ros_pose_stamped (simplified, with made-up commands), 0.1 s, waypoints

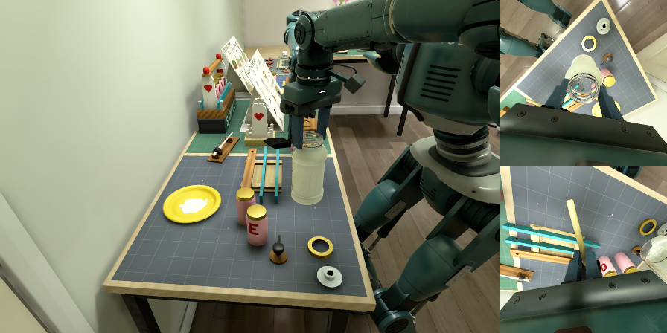R 363 -147 923, 13 13 -98, -27 96 9, 9. L 388 48 1026, 0 0 -100, 93 37 0, 54. Base. Camera 586 569 1316, -11 -83 -54, -99 16 -5
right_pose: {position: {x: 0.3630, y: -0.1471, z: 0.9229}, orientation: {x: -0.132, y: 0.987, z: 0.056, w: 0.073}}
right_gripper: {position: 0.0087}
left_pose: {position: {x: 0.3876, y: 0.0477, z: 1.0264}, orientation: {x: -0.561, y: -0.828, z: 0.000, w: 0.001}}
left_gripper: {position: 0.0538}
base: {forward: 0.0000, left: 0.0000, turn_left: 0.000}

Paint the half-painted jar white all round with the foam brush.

right_pose: {position: {x: 0.3963, y: -0.1446, z: 0.9692}, orientation: {x: -0.019, y: 0.992, z: 0.085, w: 0.092}}
right_gripper: {position: 0.0000}
left_pose: {position: {x: 0.3867, y: 0.0468, z: 1.0266}, orientation: {x: -0.270, y: -0.963, z: -0.001, w: -0.003}}
left_gripper: {position: 0.0439}
base: {forward: 0.0002, left: -0.0005, turn_left: 0.000}
